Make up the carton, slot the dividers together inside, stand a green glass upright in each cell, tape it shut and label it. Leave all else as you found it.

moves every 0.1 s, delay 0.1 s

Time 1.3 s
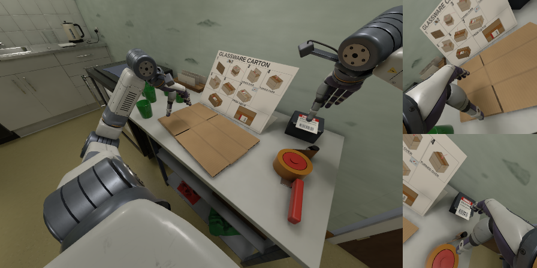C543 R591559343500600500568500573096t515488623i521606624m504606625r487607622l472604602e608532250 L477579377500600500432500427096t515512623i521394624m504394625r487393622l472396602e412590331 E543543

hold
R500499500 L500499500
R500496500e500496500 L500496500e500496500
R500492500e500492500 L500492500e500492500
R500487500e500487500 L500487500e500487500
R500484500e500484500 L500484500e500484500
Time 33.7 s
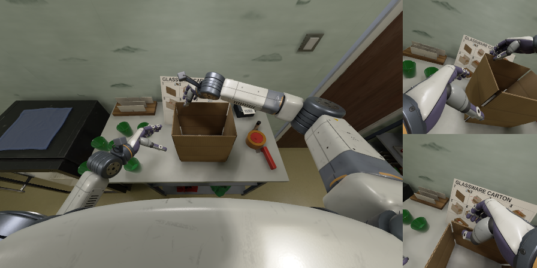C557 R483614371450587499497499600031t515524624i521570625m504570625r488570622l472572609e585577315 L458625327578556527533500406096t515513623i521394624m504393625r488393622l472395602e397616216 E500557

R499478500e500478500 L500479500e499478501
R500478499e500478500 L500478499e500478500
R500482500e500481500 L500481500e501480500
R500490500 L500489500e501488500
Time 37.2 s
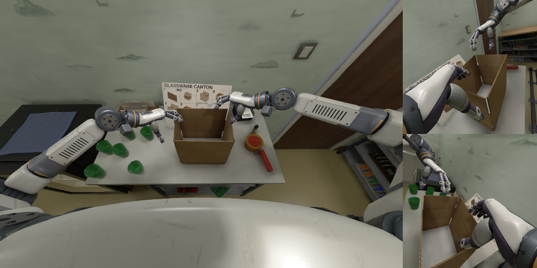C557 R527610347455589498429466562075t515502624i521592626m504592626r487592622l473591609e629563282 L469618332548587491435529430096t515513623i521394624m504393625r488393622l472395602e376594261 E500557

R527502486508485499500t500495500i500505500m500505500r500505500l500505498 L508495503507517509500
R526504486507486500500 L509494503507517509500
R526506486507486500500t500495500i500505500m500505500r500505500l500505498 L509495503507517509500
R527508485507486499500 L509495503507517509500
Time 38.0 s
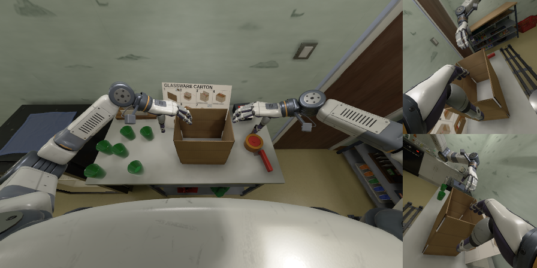C557 R550615335457590500411458519096t515491624i521603625m504603625r487604622l472603603e636566267 L476613334519598494404517478096t515513623i521394624m504393625r488393622l472395602e386594282 E500557

R522518488506488500500 L508505502506514507500
R511529493503493499500 L507520501504509504500
R501538496501497499500 L507534501502504502500
R489535499 L511536500500500502500
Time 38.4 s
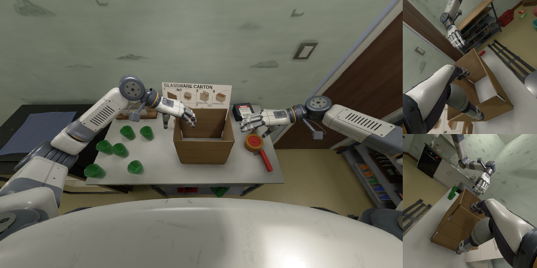C557 R558622330457590500410457502096t515488623i521606624m504607625r487607622l472601604e636567264 L478616336509600500400509498096t515513623i521394624m504393625r488393622l472395602e391594288 E500557

R481525500 L517527501500500503500
R473514499 L524516501500500505500
R469508498 L529511501500500507500
R469508499500501500500 L530509500
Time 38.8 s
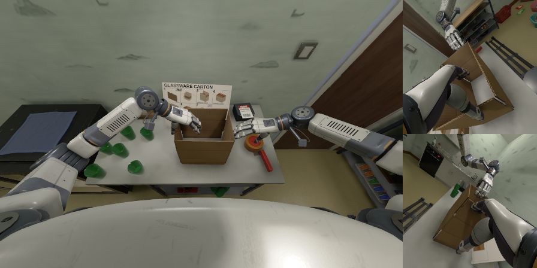C557 R552633330458591500409458501096t515488623i521605624m504607625r487607622l472601604e634573268 L485628336504600500400504499096t515514623i521394624m504393625r488393622l472395602e397599290 E500557

R470514499500502500500e491510512 L527510500500500502500t500497501
R475522499500502500500e491512510 L522511500t500495502
R483528499500502499500e491514507 L517512501t500492503
R491531499500502499500m500502500e492515504 L516517500t500490503
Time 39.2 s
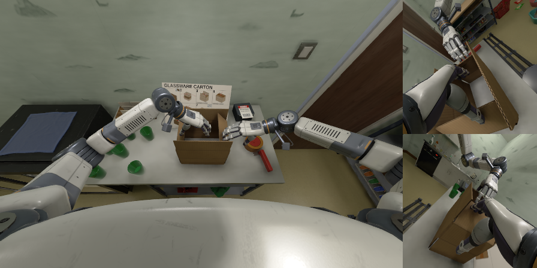C557 R540638329457590501410457503096t515488623i521606624m504605625r487607622l472601604e630578272 L495632336499600499400499499096t515519621i521394624m504393625r488393622l472395602e405601295 E500557

R497529499500502499500 L516523499t499489504
R501521500m501497501 L515529499t499489503
R502512501m501494501 L511530500t500490503
Rm501493502 L506521500
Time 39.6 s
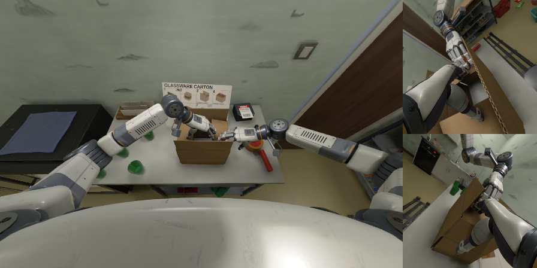C557 R537648329457590502410457505096t515488623i521607624m504611624r487607622l472601604e628583273 L501640336499600500400499498096t515514622i521394624m504393625r488393622l472395602e410605295 E500557

Rm500497500 L502511500
Rm499500500
Rm500501500 Lm500500501
Rm500501500 Lt500496501
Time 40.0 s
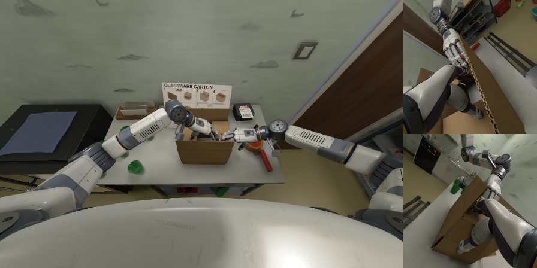C557 R538650329458591502410458505096t515488623i521606624m504605625r487607622l472601604e627584273 L503644336499600500400499499096t515510624i521394624m504394625r488393622l472395602e412606294 E500557

hold
hold
R501501501 Lt500497501m500499500
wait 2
Lt500497500
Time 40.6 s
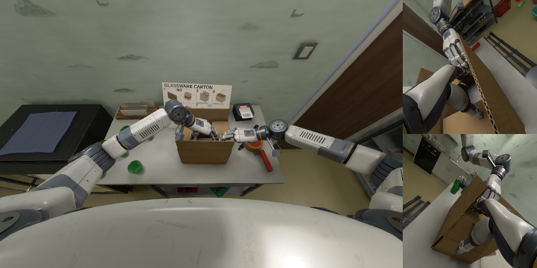C557 R538650329458591502410458505096t515488623i521606624m504606625r487607622l472601604e627584273 L503644336500600500400500499096t515511623i521394624m504394626r488393622l472395602e412606294 E500557

Lt500498500
hold
Lm500498499
hold
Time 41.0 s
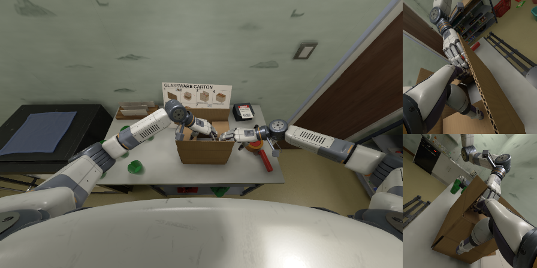C557 R538650329458591502410458505096t515488623i521606624m504606625r487607622l472601604e627584273 L503644336500600500400500499096t515511623i521394624m504394625r488393622l472395602e412606294 E500557

Lt501497500
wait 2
Lt501497501m500499501
hold
Lm500500501
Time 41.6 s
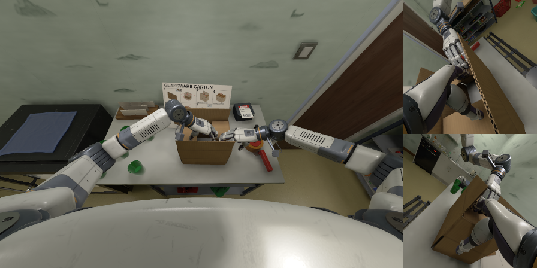C557 R538650329458591502410458505096t515488623i521606624m504606625r487607622l472601604e627584273 L503644336499600500400499499096t515511622i521394624m504393625r488393622l472395602e412606294 E500557

R501493501
R502473501
R504453501
R504444501e514471495 Lt500497500
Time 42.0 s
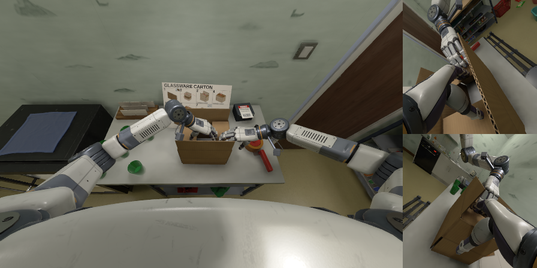C557 R538648329458591502410458505096t515488623i521606624m504606625r487607622l472601604e628582273 L503644336500600500400500499096t516511623i521394624m504393626r488393622l472395602e412606294 E500557

R504447505502501500500e512472496
R504457515508502498500
R505470527515502495500
R505481538521503493500
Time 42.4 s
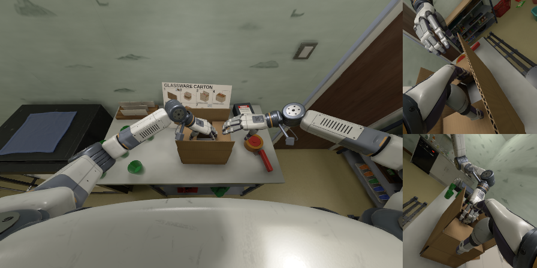C557 R540626331458591505409458505096t515488623i521606624m504606625r487607622l472601604e633571271 L503644336499600500400499499096t516510622i521394624m504393626r488393622l472395602e412606294 E500557

R505489545525503492500 Lt500498501
R505492548527503492500
R505492549528504492500e494499512 Lm501500499
R504493548528504491500
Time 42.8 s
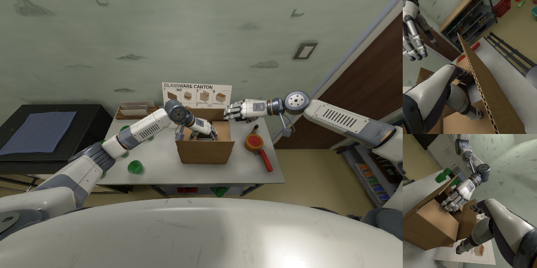C557 R542619350470587538405469496096t515488623i521606624m504606625r487607622l472601604e632570275 L503644336500600500400500499096t516510623i521394624m504393626r488393622l472395602e412606294 E500557

R504495545526504491500
R503502538523503493500
R503510529517502495500
R502523515509501497500 L499503499500500500500t499498500m500501501
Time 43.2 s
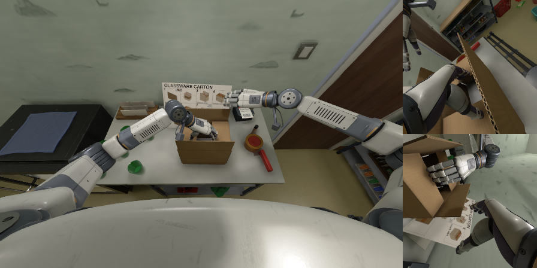C557 R544616369482571568402483492096t515488623i521606624m504606625r487607622l472601604e629571280 L503645336499600500400499498096t516510623i521394624m504393624r488393622l472395602e412606294 E500557

R501528502
R500523488
R500514479e507497490 L499502500
R500512473
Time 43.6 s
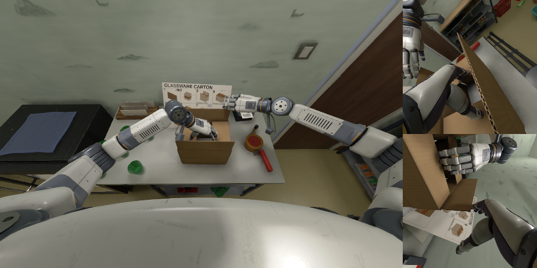C557 R545625372484565574401486491096t515488623i520606624m504606625r487607622l472601604e627576279 L503645335499600500400499498096t515510623i521394624m504393625r488393622l472395602e412606293 E500557

R500516473
R500521475
R500524477i506498501 L500499501
R501524482i507498501 L501488500
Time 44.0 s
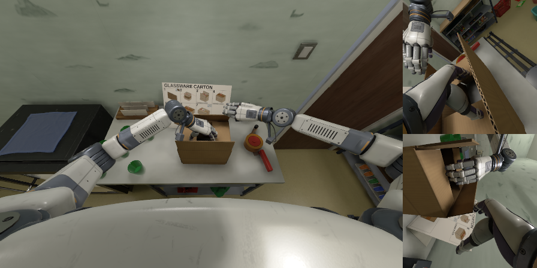C557 R544628363483565575402484492096t515488623i516607623m504606625r487607622l472601604e630575275 L503645336499600500400499498096t516510623i521394624m504393625r488393622l472395602e412607294 E500557

R501519489i505497502 L502473498
R501512495i506497501 L503459497t500500501
R501510498496499499500 L504452495500498500500t500503500
R502511499489498501500i506497501 L504457493500493500500
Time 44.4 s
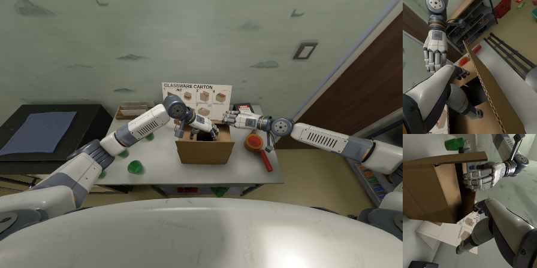C557 R544634356483565574402484491096t515488623i520607624m504606625r487607622l472601604e631576272 L504635334499600500400499498096t515509623i521394624m504394625r488393622l472395602e411604296 E500557

R502513500483497503500 L502466492500488500500t500502500
R501514500479496504500i504501500 L501472492499485500500
R500514500477496504500i504502500 L500476493499483500500t500501500
R500514499478497503500 L502482494500481499500
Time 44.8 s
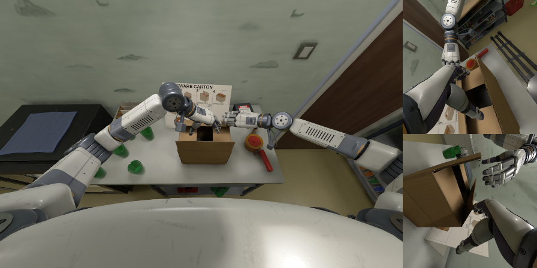C557 R544637356478577559403478492096t515488623i521604625m504606625r487607622l472601604e629580274 L504620331499600500401499484096t515512623i521394624m504394625r488393622l472395602e411600299 E500557

R499513499481497503500e490503516 L504488494501479499500t500499500i500504501r500504500l500503502
R498512499484498503500 L506495493502477498500t501491502i500508502m500502500
R498511499486498502500 L507500493502475498500t500496501i500505501m500505500r500505500l500503502
R498511499486498502500i502500500 L509502494503474497500t500497501r500503500l500503501
